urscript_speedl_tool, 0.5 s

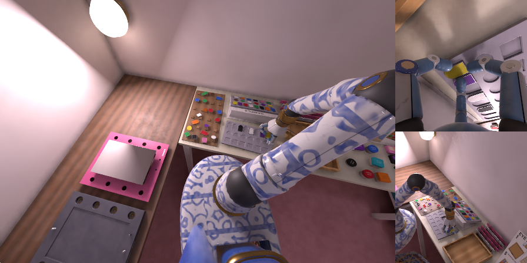R 385 705 360, 0 100 0, -97 0 -22, 28, tips 0 -25 132, 17 9 131, -20 11 132. Base. Camera 720, 0 87 49, 100 0 0

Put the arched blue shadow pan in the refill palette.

speedl(in_tool([0.001, 0.004, -0.024, 0.00, 0.00, 0.02]), a=5)
rq_move(189)
set_thumb([0.000, -0.004, 0.000])
set_index([0.006, 0.004, 0.000])
set_middle([-0.005, 0.004, 0.000])
set_base([0.000, 0.000, 0.000])
